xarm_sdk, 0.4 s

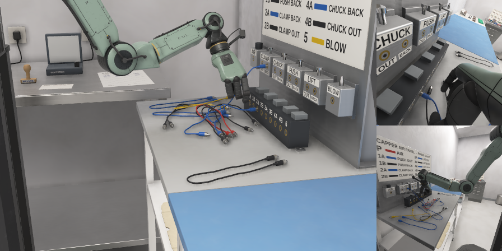R 651 87 79, 25 15 -96, 5 -99 -14, 33, tips 21 20 132, 21 92 134, 8 52 90, -13 48 80. Base. Camera 219 -1326 477, 17 93 -32, 98 -18 -1
arm.set_servo_cartesian([651.4, 87.1, 78.7, -171.8, -14.9, 0.9])
arm.set_gripper_position(242)
arm.move_thumb(21.4, 20.3, 132.2)
arm.move_index(21.3, 92.0, 133.5)
arm.move_middle(8.0, 52.4, 89.8)
arm.move_ring(-13.4, 48.5, 79.6)
base.move(0.0, 0.0, 0.0)

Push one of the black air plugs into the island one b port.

arm.set_servo_cartesian([674.3, 78.2, 63.0, -171.8, -15.0, 1.0])
arm.set_gripper_position(240)
arm.move_thumb(21.3, 21.0, 131.4)
arm.move_index(21.5, 91.7, 133.5)
arm.move_middle(8.0, 52.8, 89.2)
arm.move_ring(-13.4, 48.5, 79.7)
